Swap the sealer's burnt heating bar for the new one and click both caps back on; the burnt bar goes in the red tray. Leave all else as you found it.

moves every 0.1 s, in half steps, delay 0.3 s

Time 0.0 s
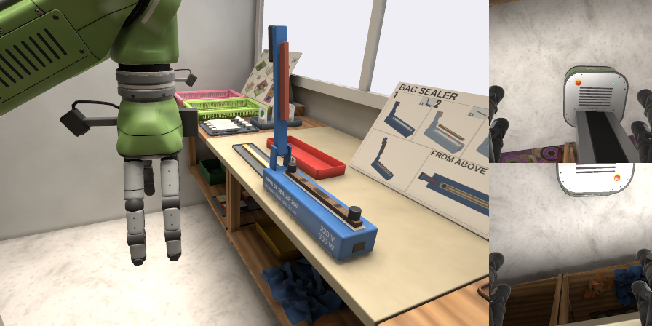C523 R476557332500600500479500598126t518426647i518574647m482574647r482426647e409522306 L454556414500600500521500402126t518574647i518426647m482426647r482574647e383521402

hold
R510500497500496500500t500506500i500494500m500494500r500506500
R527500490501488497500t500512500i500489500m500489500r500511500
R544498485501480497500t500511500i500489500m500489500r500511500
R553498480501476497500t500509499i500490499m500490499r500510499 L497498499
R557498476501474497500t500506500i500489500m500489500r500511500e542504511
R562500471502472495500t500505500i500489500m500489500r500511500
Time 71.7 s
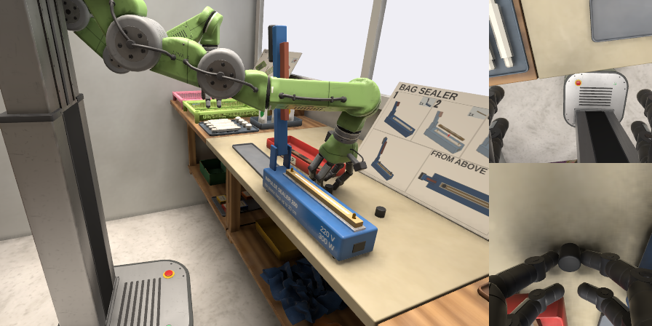C523 R559593431489596527408500460021t519481646i518518646m482516645r482484645e490521412 L473556518500600500523500403126t518574647i518426647m482426647r482574647e402521505

R497486499t500529483i500460474m500471479r500529479
R498474501t500527486i500462478m500474483r500527483
R498470501t499525488i500464480m500476486r500524486
R498470501t499524489i500466481m500477487r500523487
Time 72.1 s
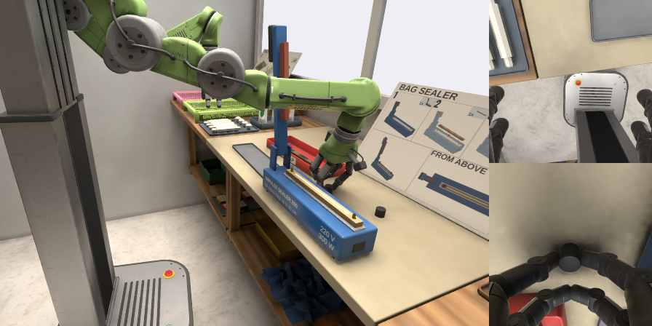C523 R559593431488596527408500460014t519485645i518515645m482505641r482495641e490521412 L473556518500600500523500403126t518574647i518426647m482426647r482574647e402521505

R497480499t500523489i500467482m500478487r500522487
Rt500522489i500468483m500480488r500520488
Rt501520491i500471486m500482490r500518490
Rt500519491i500472486m500483491r500517491
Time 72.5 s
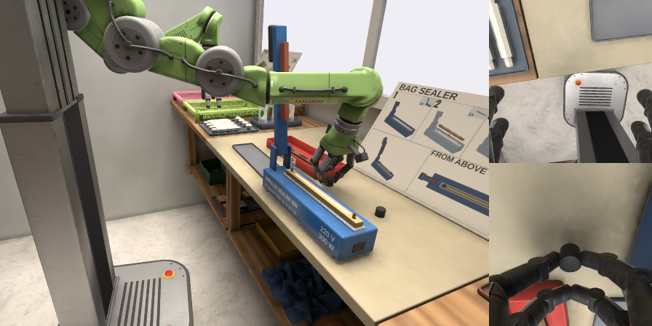C523 R559587431489596527408501460015t518485646i518516646m482505642r482495642e489520412 L473556518500600500523500403126t518574647i518426647m482426647r482574647e402521505

R497496499t500522489i500468483m500479488r500521488
R489478497t500531482i500457471m500468477r500532477
R477456492t500532481i500456469m500467475r500533475
R469428485t500533481i500455469m500467475r500534475
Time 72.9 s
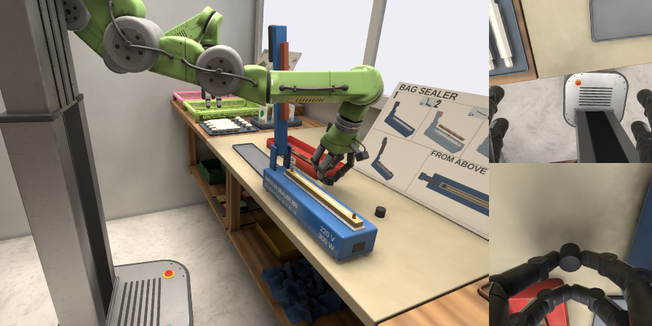C523 R559587431489596527408500460015t519485646i518516646m482505642r482495642e489520412 L473556518500600500523500403126t518574647i518426647m482426647r482574647e402521505

R460408481498500501500
R452402478
R443412479
R438434479
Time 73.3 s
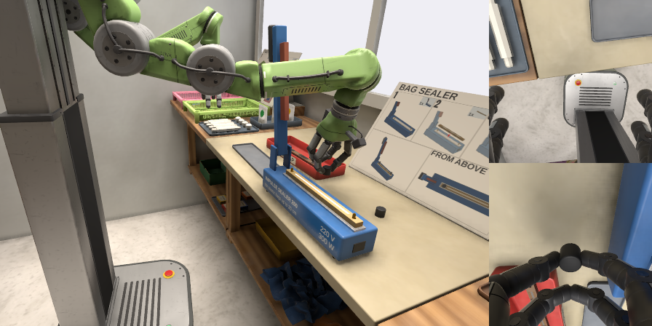C523 R555576429489596527408501461014t518485645i518516646m482505642r482495642e485519411 L473556518500600500523500403126t518574647i518426647m482426647r482574647e402521505

R434458479
R433486482
R438508486
R454522491
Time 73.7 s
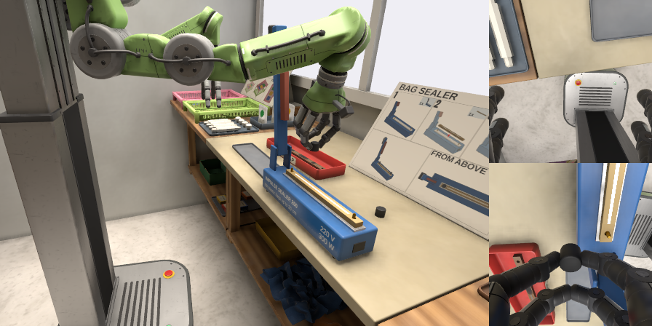C523 R543560425490596527408501461014t518485645i518516646m482505642r482495642e475514409 L472556518500600500523500403126t518574647i518426647m482426647r482574647e402521505

R474526494
R490524499
R496518500
R498510501
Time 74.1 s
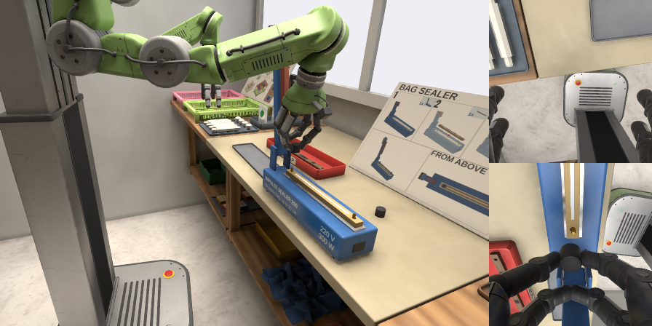C523 R533561422489596527408501461014t518485645i518516646m482505642r482495642e464516409 L472556518500600500523500403126t518574647i518426647m482426647r482574647e402521505

hold
hold
hold
R497498499
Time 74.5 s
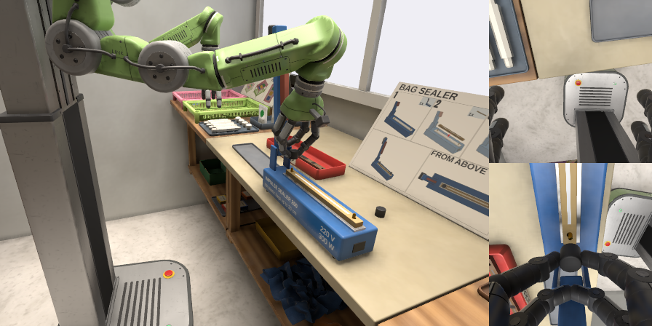C523 R532565422488596526408500460014t518485645i518516646m482505642r482495642e463518409 L473556518500600500523500403126t518574647i518426647m482426647r482574647e402521505

hold
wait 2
R498506501i499455469
R498514501i499455469
R498520501i499455469
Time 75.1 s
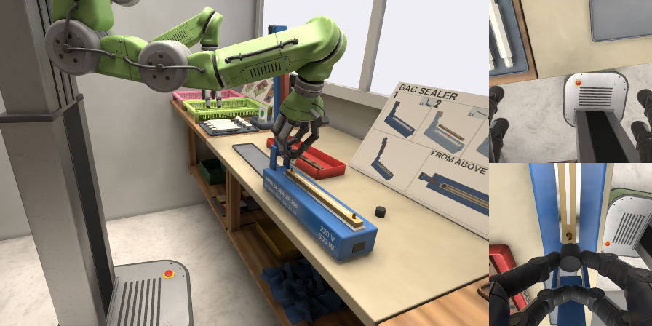C523 R532565422488596527408500460014t518485645i518516646m482505642r482495642e463518409 L473556518500600500523500403126t518574647i518426647m482426647r482574647e402521505

R500520500502502499500i499455469
R498518501i499455469
R497514499i498455469
R497512499i498455469
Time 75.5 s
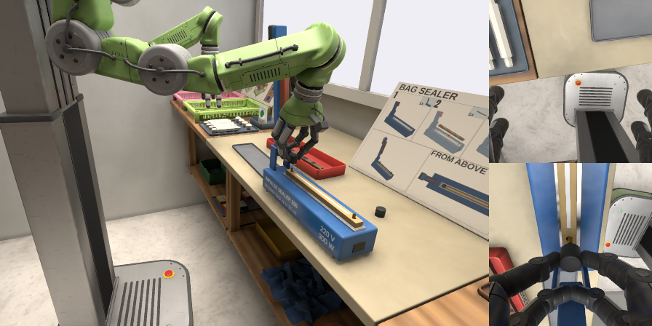C523 R532569422488596527408500460014t518485645i518516646m482505642r482495642e463520409 L473556518500600500523500403126t518574647i518426647m482426647r482574647e402521505

R498510501i498455469
R498510501i498455469
R498510501i498455469
R498512501i498455469
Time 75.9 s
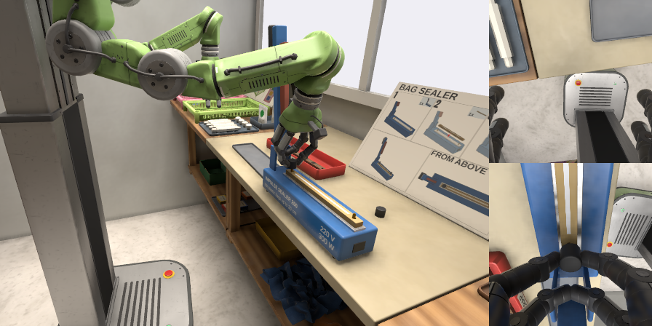C523 R532572422489595528408500461014t518485645i518516646m482505642r482495642e462522409 L473556518500600500523500403126t518574647i518426647m482426647r482574647e402521505

R498512501i498455469
R496512502t501532481i498455469
R496514502i498454469
R496514502i498455469
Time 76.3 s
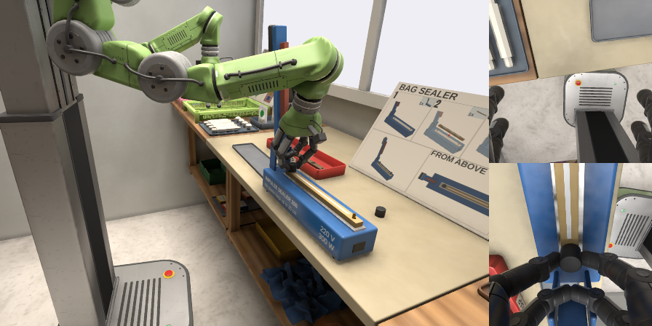C523 R532574422489596527408500461014t518485645i518516645m482505642r482495642e462523409 L473556518500600500523500403126t518574647i518426647m482426647r482574647e402521505

Ri498455469
R496506500i498455470
R497500499i498455470
R497494499i498455469
R497490499i498454469
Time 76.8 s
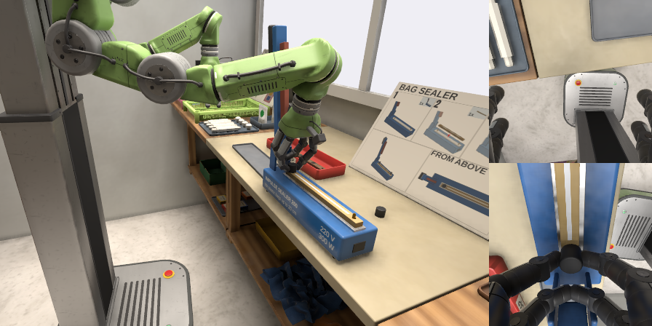C523 R532575422490596527408501461014t519486645i518516645m482505642r482495642e462524409 L472556518500600500523500403126t518574647i518426647m482426647r482574647e402522505

R499490498i498455469
Ri498454468
Ri498454468
Ri498454468
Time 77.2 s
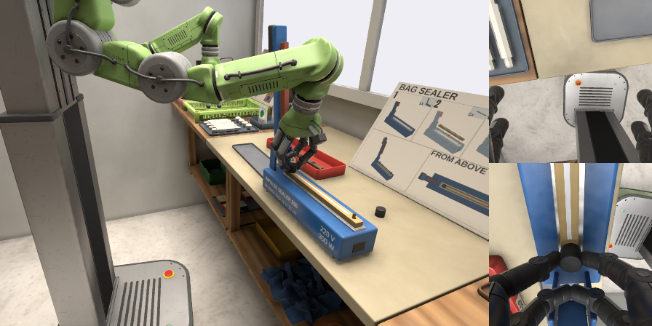C523 R532574422489596527408500461014t519486645i518516646m482505642r482495642e462523409 L473557518500600500523500403126t518574647i518426647m482426647r482574647e402522505

Ri498454468
Ri498454468
Rt500525487i498463479m500473483r500526483
R497496499t500509496i499486495m500490495r500510495
R497498499t500499500i500500501m500500501r500500501
R497500499t500499500i500501500m500501500r500499500
Rt500499499i500501499m500501499r500499499e503486501
Rt500499499i500501499m500501499r500499499
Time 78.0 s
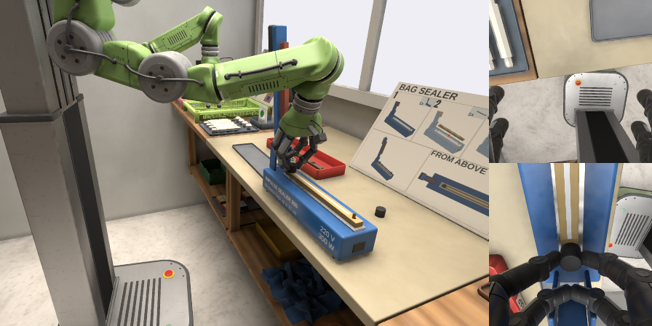C523 R532574422489595528408500461015t519485646i518516646m482505642r482495643e462523408 L473556518500600500523500403126t518574647i518426647m482426647r482574647e402521505

R497498499t500495500i500505500m500507501r500493501
R500486496t500491501i500508500m500513503r500486503
R501474493t499493501i500506500m500514503r500486503
R506468490500502500500t499497501i500503500m500511502r500489502
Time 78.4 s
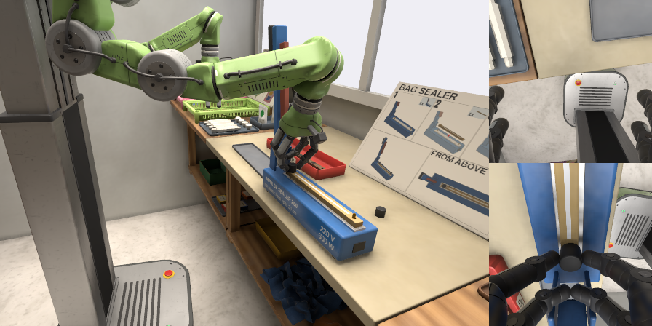C523 R532574422489595528408500461020t519482645i518519646m482507643r482493643e462522408 L472556518500600500523500403126t518574647i518426647m482426647r482574647e402521505

R512470489500506500500r500494501
R529480482500520500500m500504501
R545490478500538500500r500498501
R556496474500552500500
